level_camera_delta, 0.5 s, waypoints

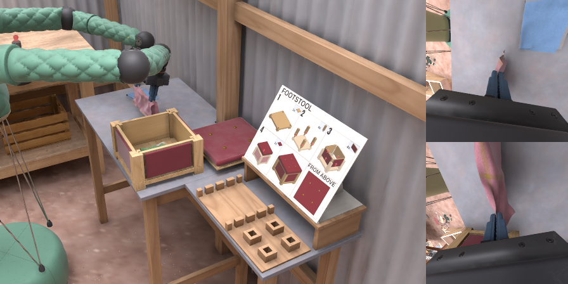R -266 962 1897, -22 97 -14, 81 26 52, 2. L -351 962 2049, -22 97 -13, 83 26 49, 2. Base. Camera 1103, 0 53 85, 100 -1 0

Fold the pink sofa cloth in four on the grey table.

R525493513511495481499 L524493514512500482498 B500500500
